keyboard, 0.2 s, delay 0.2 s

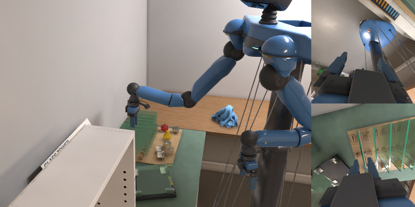R -115 841 1609, 0 100 0, 22 0 98, 27. L 442 883 1150, 12 99 2, -14 0 99, 94. Base. Camera 1060, 1 40 92, 100 -2 0

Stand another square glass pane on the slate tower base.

R> f19
